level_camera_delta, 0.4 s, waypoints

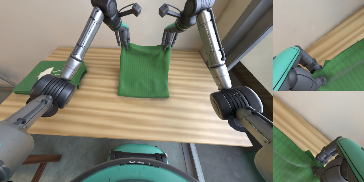R 149 275 478, -10 99 -3, -7 2 100, 1, tips 16 40 122, 20 56 125, 5 56 125, -13 51 122, -28 51 109. L -54 274 489, 10 99 -4, -16 -2 -99, 1, tips 17 -37 124, 22 -52 126, 5 -52 126, -13 -47 122, -28 -49 109. Base. Head 3 46. Camera 1248, -1 82 57, 100 1 0

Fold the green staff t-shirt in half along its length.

R499462466495500499499t505536479i500478489m500488494r500500500l500500500 L499462466495500501499t505459477i496527486m500515492r500500500l500500500
